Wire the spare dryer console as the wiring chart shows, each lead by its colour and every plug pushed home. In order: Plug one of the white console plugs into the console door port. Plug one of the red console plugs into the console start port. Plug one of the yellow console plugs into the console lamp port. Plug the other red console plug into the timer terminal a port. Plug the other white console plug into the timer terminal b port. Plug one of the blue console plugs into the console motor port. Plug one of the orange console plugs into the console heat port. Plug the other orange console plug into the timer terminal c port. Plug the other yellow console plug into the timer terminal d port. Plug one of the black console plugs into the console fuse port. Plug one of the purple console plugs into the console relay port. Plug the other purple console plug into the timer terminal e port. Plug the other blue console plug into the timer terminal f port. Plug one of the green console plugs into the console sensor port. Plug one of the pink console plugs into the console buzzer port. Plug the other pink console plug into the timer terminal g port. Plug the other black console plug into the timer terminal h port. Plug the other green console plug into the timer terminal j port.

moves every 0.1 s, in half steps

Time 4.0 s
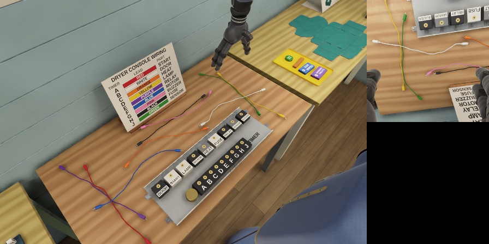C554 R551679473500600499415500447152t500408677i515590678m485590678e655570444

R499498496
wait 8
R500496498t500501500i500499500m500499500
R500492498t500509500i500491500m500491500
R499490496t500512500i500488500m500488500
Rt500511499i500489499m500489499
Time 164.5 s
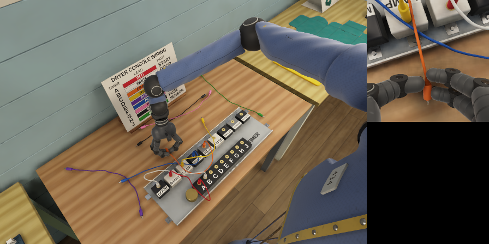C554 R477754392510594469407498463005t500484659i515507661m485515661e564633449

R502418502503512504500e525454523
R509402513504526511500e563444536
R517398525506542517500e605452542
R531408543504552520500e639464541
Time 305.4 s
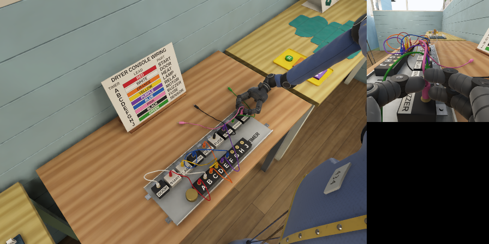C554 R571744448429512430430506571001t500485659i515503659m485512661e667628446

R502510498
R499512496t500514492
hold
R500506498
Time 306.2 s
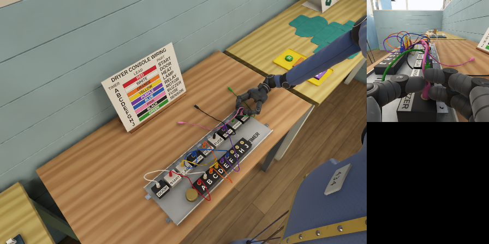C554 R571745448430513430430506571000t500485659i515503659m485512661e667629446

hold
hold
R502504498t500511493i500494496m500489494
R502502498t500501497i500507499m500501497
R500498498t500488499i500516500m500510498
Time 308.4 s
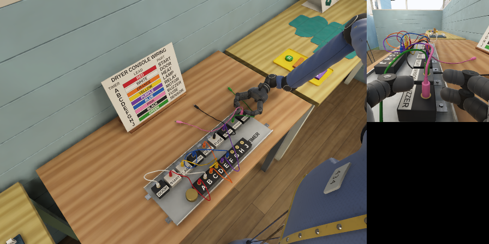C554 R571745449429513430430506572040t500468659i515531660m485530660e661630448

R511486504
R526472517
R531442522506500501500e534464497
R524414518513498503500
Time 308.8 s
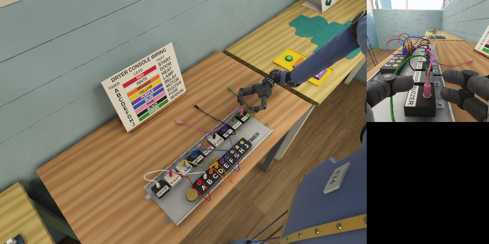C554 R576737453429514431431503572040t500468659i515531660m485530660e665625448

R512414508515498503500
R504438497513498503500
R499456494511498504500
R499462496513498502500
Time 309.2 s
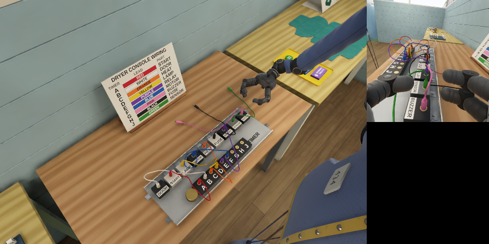C554 R577725453430519432430495571040t500468659i515531660m485530660e671607449

R501462496513498502500
R501462496513496502500
R501462494513496502500
R499456494515498503500
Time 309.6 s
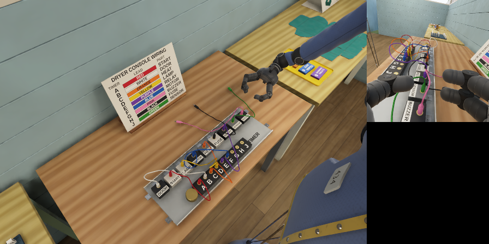C554 R577718453430524432429487569040t500468659i515531660m485530660e676596448

R494444493521496504500
R488430492527492505500
R486422491534490505500
R456430485542486508500
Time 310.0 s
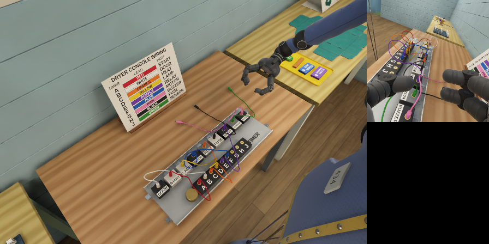C554 R574705452433536435426470560040t500468659i515531660m485530660e683581444

R416444476553482510500
R386468470561474510500
R376486470565470509500
R372498471567466507500
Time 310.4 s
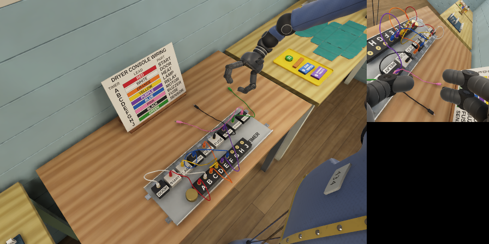C554 R550700447441558444421444526040t500468659i515531660m485530660e681577445

R374500473567462507500
R380500473564458503500
R385500475560456502500
R389500476555456499500e405616536
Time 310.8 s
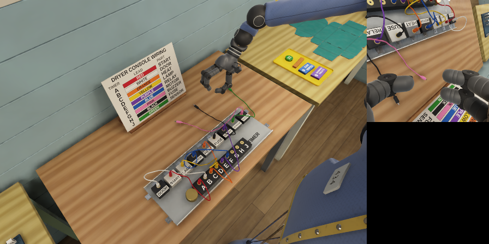C554 R525701442454578458423441475040t500468659i515531660m485530660e669596451

R394502479550458496500
R388502480550454494500
R389516478547452492500
R403532483541456492500
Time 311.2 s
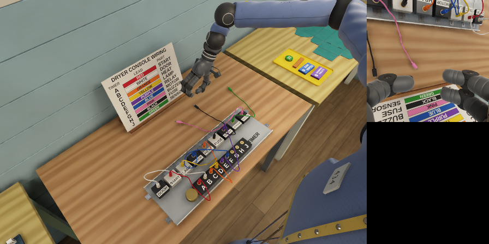C554 R504705440468591473437458435040t500468659i515531660m485530660e643618457

R423560485536456488500
R449594490536454487500
R472620493536454487500
R487630497532458485500
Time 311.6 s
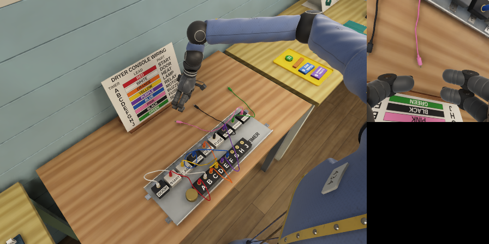C554 R494725439483598488462482409040t500468659i515531660m485530660e617632458

R493628497527464484500e429536490
R495622497522470487500e432506498
R496600499514478491500e447496501
R500576498e471510496
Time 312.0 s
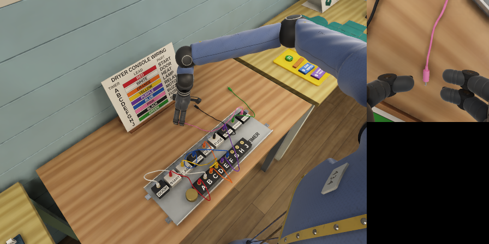C554 R492749439492600498480497402040t500468659i515531660m485530660e603635456

R502546498504498499500
R505520497
hold
hold
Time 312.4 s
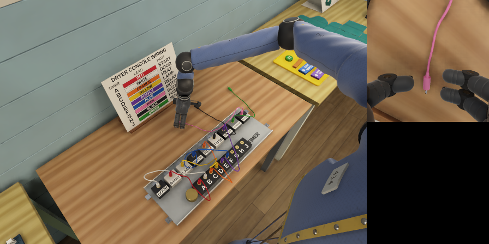C554 R493753439492600499480498402040t500468659i515531660m485530660e602637456

hold
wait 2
R502498500
hold
hold
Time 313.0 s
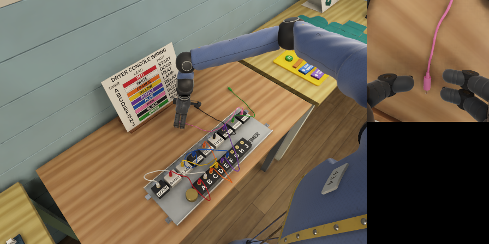C554 R493753440492600499480498402040t500468659i515531660m485530660e602637456

hold
R501500496t500505500i500495500m500495500
R501504496
R501508496t500505500i500495500m500495500
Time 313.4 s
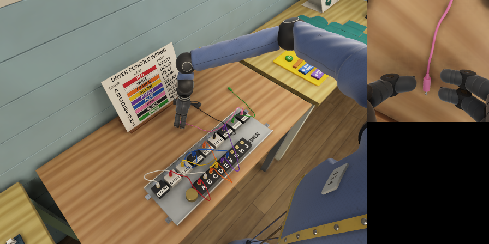C554 R493754439492600499480498402032t500472659i515527660m485526660e602638456

R499510496500502500500t500503500i500495500m500495500
R499514496i500495500m500495500
R501514496t500502499i500495500m500495500
R502512498t500503499i500495500m500495500
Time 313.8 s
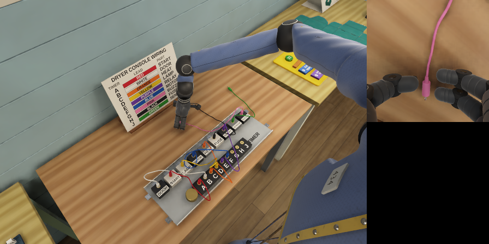C554 R493758439492600499479498402023t500475658i515521660m485521660e601639455

R502508498t500504500i500495500m500495500
R502504498t500504500i500495500m500495500
Rt500504500i500495500m500495500
R500496498t500504500i500495500m500495500
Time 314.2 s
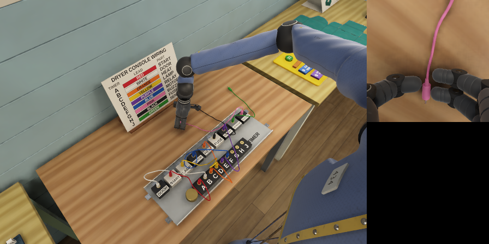C554 R493759439492600499479498402012t500480658i515515660m485515660e601640455

Rt500504500i500495500m500495500
Rt500504500i500495500m500495500
Rt500504500i500495500m500495500
Rt500500499i500498500m500499500
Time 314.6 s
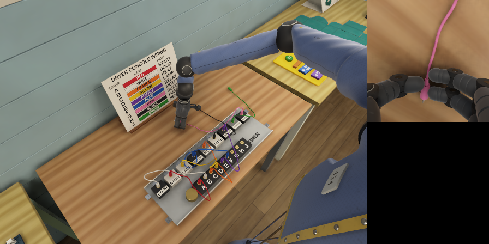C554 R492759439492600499479498402004t500483659i515510660m485511661e601640455

Rt500503499i500498499m500498499
Rt500504498i500498498m500496498
hold
Rt500504498i500497499
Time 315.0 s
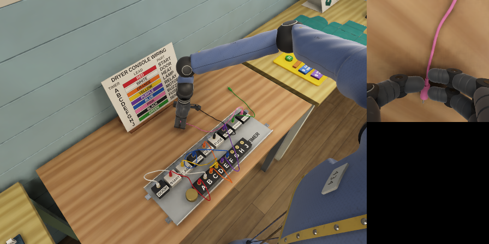C554 R493759439492600499479498402004t500483659i515509659m485511660e601640455

Rt500505498i500497499
Rm500495498
Rt500506497i500497498
R502494498i500496498m500494497
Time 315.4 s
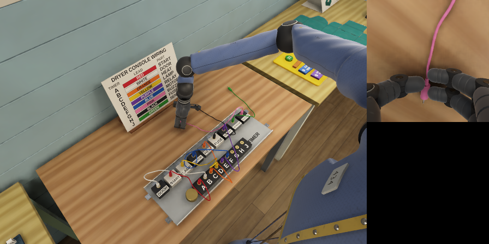C554 R493759439492600499479498402003t500484659i515508660m485511661e601640455

R502480498t500506497
R502462498
R504440497500504502500
R510424498499510504500
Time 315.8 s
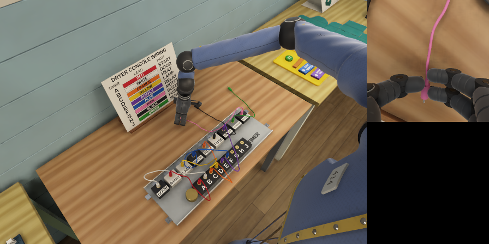C554 R493750439491600500477498403003t500484659i515508659m485511661e603637456

R530414506498524509500
R554416515495538515500
R577432525490550520500
R588450531486558523500e653432501
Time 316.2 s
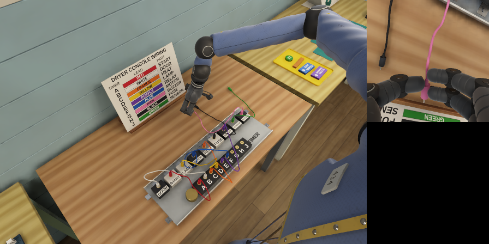C554 R505735444479598500450489414003t500484659i515508659m485511661e623627459

R591464535483566526500
R587470537479568527500
R583472536475568526500
R577470537473568526500
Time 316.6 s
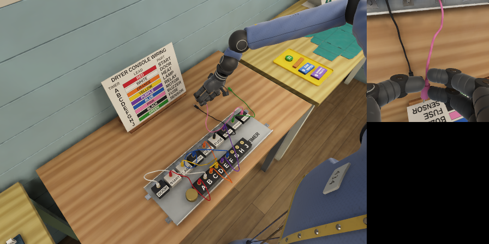C554 R522728452462593500419467451003t500484659i515508659m485511661e653611456

R575468538469568527500
R577466535467566527500
R579464527464564526500
R581464516460562526500
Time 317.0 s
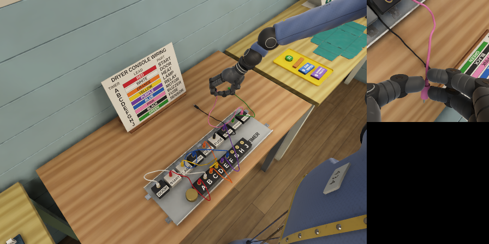C554 R538721458447584501416447504003t500484659i515508659m485511661e674591449

R585462505457562527500
R587462495455560528500
R588462480453556528500e554422456
R585466466451554528500
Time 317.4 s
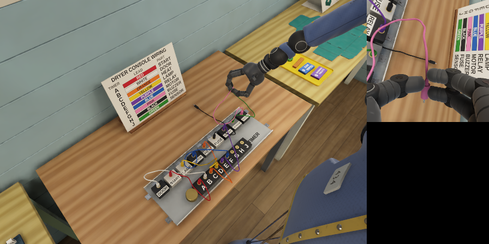C554 R555713456432573501439443555003t500484659i515508659m485511661e687572440

R580470451449550531500
R572478434447548531500
R549492419445544532500
R519504404444538534500
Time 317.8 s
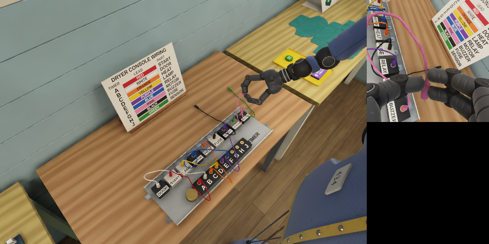C554 R567709442418557501475463589002t500484659i515507659m485511661e693563434

R492516400448532535500
R476524401452528534500
R467530399462518534500
R466532395474510534500
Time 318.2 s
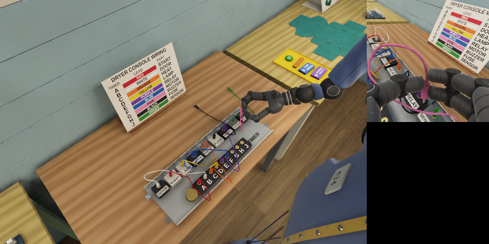C554 R562713421407537501498490599002t500484659i515507659m485511661e687580441

R468532394486506533500
R470532394496502531500
R474538401502500528500
R476548411502500528500
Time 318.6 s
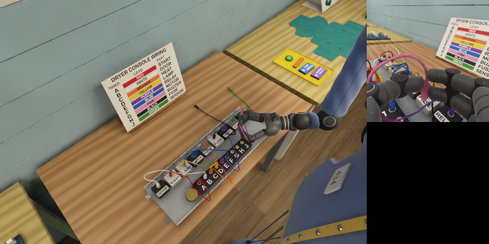C554 R556720401401517502501493600002t500484659i515507659m485511661e673610448

R480556422501500524500e428652498
R482568440
R486572460
R494562479e482568481
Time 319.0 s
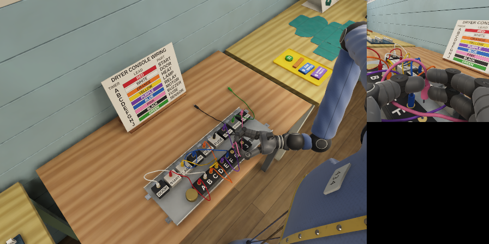C554 R552734390400508502501493600002t500484659i515507659m485511661e661636446

R498542492e500542482
R502520498500502500500
hold
hold
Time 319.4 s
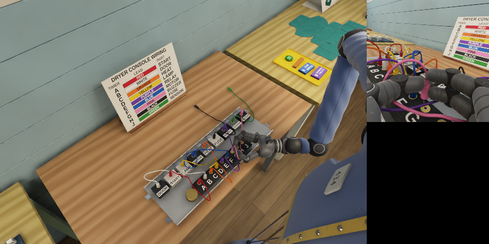C554 R552739390400507502502493600002t500484659i515507659m485511661e660642444

R496500499502500498500
R493504497t500507496i500497498m500493497
R495506497500500498500
R500508498500500498500
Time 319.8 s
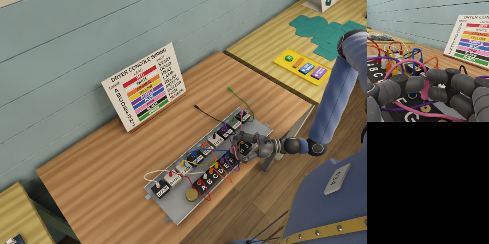C554 R551740390400509502502493600002t500484659i515507659m485511661e660642444

R504504499
R506500501e511498496
R509498504e519494494
R514498507e520490496
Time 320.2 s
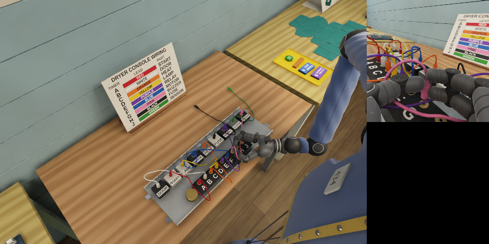C554 R553741391400509502502493600002t500484659i515507659m485511661e662642443

R518498509
R518496509
R513498505
hold
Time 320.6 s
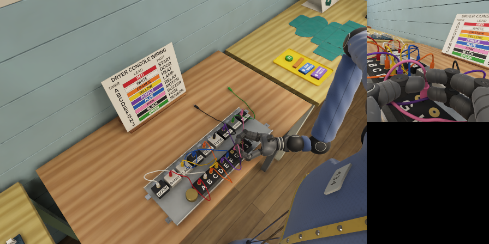C554 R556741393400509502502493600001t500484659i515506658m485510660e664640443

R495498495
R487498488
R483498487
R485498489
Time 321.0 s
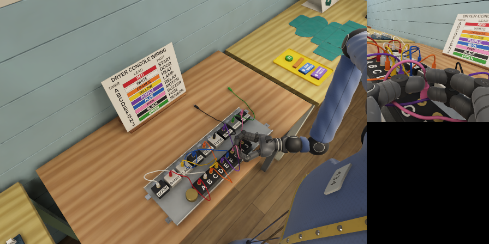C554 R553741392400509502502493600001t500484659i515506658m485510660e663641443

R492498491
hold
hold
hold
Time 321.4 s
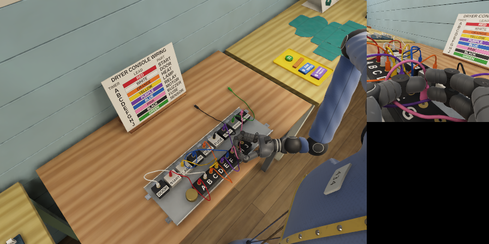C554 R552741391400509502502493600000t500486659i515505658m485510660e663642443

R502498498
R502502498
R502504498
R502506498
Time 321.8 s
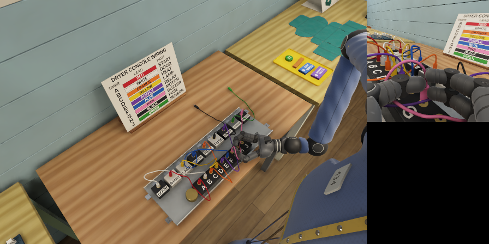C554 R553741391400509502502493600000t500486659i515505658m485510660e663642443

hold
R500504498
hold
hold
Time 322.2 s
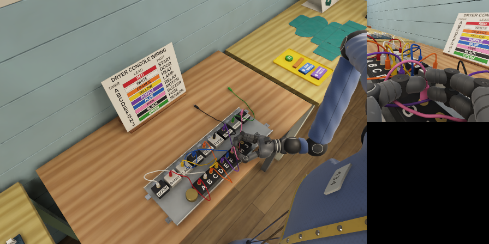C554 R552742392400509502502493600000t500486659i515505658m485510661e663643443

hold
R502504498t500510494i500495498m500491495
R502508498t500513492i500493496m500488493
R502512498
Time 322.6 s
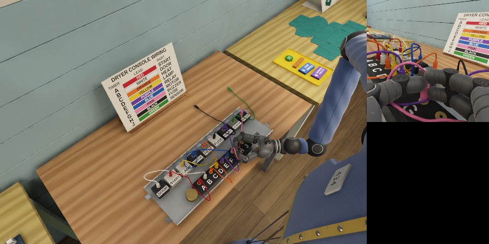C554 R552743391400509502502493600000t500486659i515504657m485510661e663643442

R502514498t500513492i500493497m500487493
R502514498
R500514498t500513492m500486493
hold
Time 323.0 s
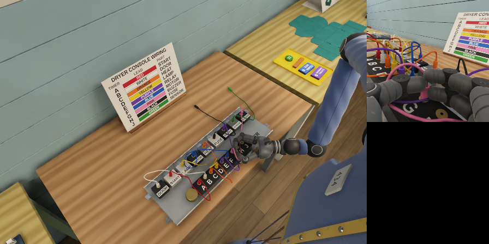C554 R553744391400509502502493600000t500487659i515503658m485510661e662645442

hold
R500510498
R500506498t500506496i500502499m500494496
R500500498t500492498i500516501m500509498
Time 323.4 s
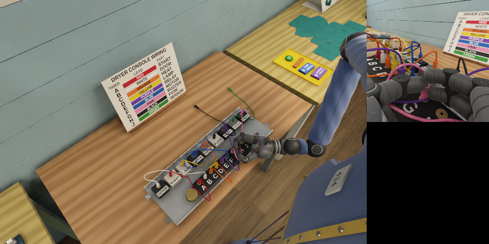C554 R553744391400509502502493600000t500487659i515505658m485510661e662644442

R500498498t500483501i500523502m500517499
R499496496t500481501i500519502m500516500
Rt500483501i500515501m500516500
Rt500488500m500512500
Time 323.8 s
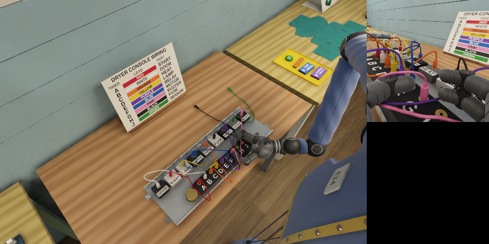C554 R552744392400509502502493600037t500468658i515528660m485529659e663644442

Rt500491500m500510500
R501498496t500494504i500497500m500498500
Rt500501503i500492499m500491499
Rt500508500i500489497m500486497
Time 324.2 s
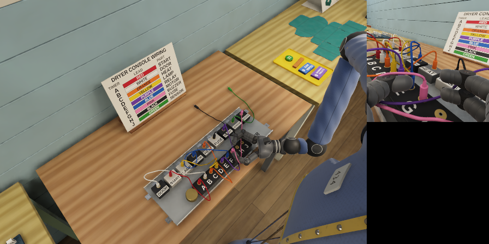C554 R552744392400509502502493600036t500467660i515525659m485528659e663644442

Rt500510497i500490496m500488496
Rt500508495i500491498m500490498
Rt500502498i500496501m500495501
Rt500499500m500498502
